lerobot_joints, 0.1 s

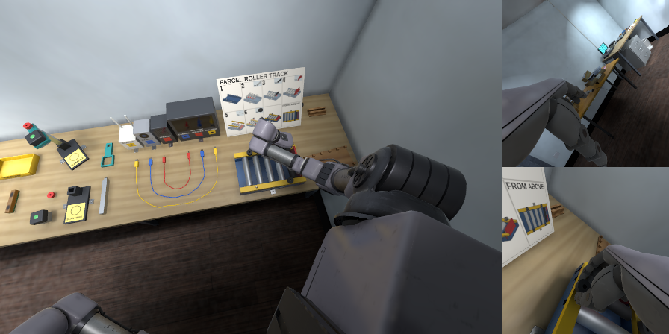R joints -2 22 80 -3 -105 135, 285 -520 79, 0 0 -100, -77 -64 0, 22, tips 15 28 124, 22 64 125, 5 65 126, -12 43 56, -28 40 51. L joints 20 10 80 -54 -109 75, 436 495 297, -26 37 -89, 11 -91 -41, 96, tips 15 12 123, 26 -105 124, 5 -106 125, -16 -106 122, -40 -102 103. Torso joints 636. Base. Head -60 68. Camera 189 -49 924, 19 -32 -93, -87 -50 0
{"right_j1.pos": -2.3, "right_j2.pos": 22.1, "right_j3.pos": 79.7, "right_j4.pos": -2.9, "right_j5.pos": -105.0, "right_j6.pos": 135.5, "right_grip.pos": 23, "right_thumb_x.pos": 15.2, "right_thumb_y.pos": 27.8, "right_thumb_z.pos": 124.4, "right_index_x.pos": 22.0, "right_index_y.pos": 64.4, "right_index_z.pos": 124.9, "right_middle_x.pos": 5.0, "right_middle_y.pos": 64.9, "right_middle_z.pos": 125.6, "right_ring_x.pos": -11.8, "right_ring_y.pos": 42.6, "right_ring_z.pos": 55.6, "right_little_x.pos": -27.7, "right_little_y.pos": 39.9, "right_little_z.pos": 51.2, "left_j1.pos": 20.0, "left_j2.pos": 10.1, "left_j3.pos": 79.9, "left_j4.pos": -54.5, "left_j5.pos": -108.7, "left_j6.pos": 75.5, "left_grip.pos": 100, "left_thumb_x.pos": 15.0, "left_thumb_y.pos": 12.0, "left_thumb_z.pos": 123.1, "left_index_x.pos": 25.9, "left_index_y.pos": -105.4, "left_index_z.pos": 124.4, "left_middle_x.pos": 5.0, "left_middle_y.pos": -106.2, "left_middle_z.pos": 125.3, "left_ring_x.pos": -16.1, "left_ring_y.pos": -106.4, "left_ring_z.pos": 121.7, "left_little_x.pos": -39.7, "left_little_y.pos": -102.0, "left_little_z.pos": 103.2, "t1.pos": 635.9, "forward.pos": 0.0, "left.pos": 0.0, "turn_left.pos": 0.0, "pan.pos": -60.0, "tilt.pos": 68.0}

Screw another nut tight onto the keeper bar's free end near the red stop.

{"right_j1.pos": 0.8, "right_j2.pos": 23.1, "right_j3.pos": 76.4, "right_j4.pos": 2.5, "right_j5.pos": -109.2, "right_j6.pos": 143.6, "right_grip.pos": 7, "right_thumb_x.pos": 15.0, "right_thumb_y.pos": 35.8, "right_thumb_z.pos": 122.3, "right_index_x.pos": 22.0, "right_index_y.pos": 60.9, "right_index_z.pos": 124.3, "right_middle_x.pos": 5.0, "right_middle_y.pos": 58.2, "right_middle_z.pos": 123.2, "right_ring_x.pos": -11.6, "right_ring_y.pos": 42.4, "right_ring_z.pos": 55.7, "right_little_x.pos": -27.2, "right_little_y.pos": 39.1, "right_little_z.pos": 51.8, "left_j1.pos": 20.0, "left_j2.pos": 10.1, "left_j3.pos": 80.0, "left_j4.pos": -54.4, "left_j5.pos": -108.8, "left_j6.pos": 75.5, "left_grip.pos": 100, "left_thumb_x.pos": 15.0, "left_thumb_y.pos": 11.9, "left_thumb_z.pos": 123.1, "left_index_x.pos": 25.9, "left_index_y.pos": -105.4, "left_index_z.pos": 124.4, "left_middle_x.pos": 5.0, "left_middle_y.pos": -106.2, "left_middle_z.pos": 125.3, "left_ring_x.pos": -16.1, "left_ring_y.pos": -106.4, "left_ring_z.pos": 121.7, "left_little_x.pos": -39.7, "left_little_y.pos": -102.0, "left_little_z.pos": 103.2, "t1.pos": 636.0, "forward.pos": -0.1, "left.pos": 0.1, "turn_left.pos": 0.0, "pan.pos": -60.0, "tilt.pos": 68.0}
